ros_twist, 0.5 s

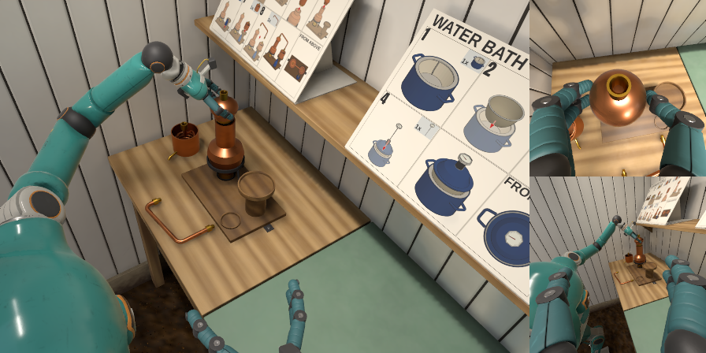R 311 -222 415, 21 98 -6, 97 -22 -10, 126, tips 0 -75 146, 12 74 147, -12 74 147. L 608 378 277, 66 -12 -74, -19 -98 -2, 71, tips 0 46 145, 12 -42 147, -12 -42 147. Base. Camera 149 -467 966, 42 57 -71, 83 -55 5

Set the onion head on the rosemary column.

right_twist: {linear: {x: 0.000, y: 0.000, z: 0.000}, angular: {x: 0.00, y: 0.00, z: 0.00}}
right_gripper: {position: 0.126}
right_thumb: {thumb_x: 0.000, thumb_y: 0.000, thumb_z: 0.000}
right_index: {index_x: 0.000, index_y: 0.000, index_z: 0.000}
right_middle: {middle_x: 0.000, middle_y: 0.000, middle_z: 0.000}
left_twist: {linear: {x: 0.001, y: 0.000, z: -0.032}, angular: {x: 0.00, y: 0.00, z: 0.00}}
left_gripper: {position: 0.056}
left_thumb: {thumb_x: 0.000, thumb_y: 0.000, thumb_z: 0.000}
left_index: {index_x: 0.000, index_y: 0.000, index_z: 0.000}
left_middle: {middle_x: 0.000, middle_y: 0.000, middle_z: 0.000}
cmd_vel: {linear: {x: 0.000, y: 0.000}, angular: {z: 0.000}}
